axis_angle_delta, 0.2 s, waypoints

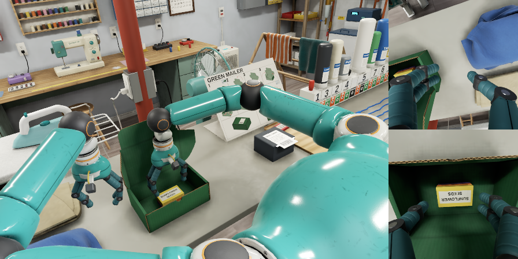R 527 16 83, 0 2 -100, 17 99 2, 89, tips 0 -53 145, 12 53 147, -12 52 147. L 523 234 174, 10 -3 -99, 50 87 3, 50, tips 0 34 146, 12 -33 146, -12 -32 146. Base. Camera -72 392 674, 66 -56 -49, -68 -73 -9

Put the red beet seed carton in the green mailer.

right position: -0.7 -2.7 3.3; rotation: 0.00 0.00 1.00 0.5; index: 0.0 0.0 0.0; middle: 0.0 0.1 0.0
left position: 0.0 0.0 0.0; gripper: 5.0; thumb: 0.0 0.0 0.0; index: 0.0 -0.1 0.0; middle: 0.0 0.0 0.0
base: 0.0 0.0 0.0
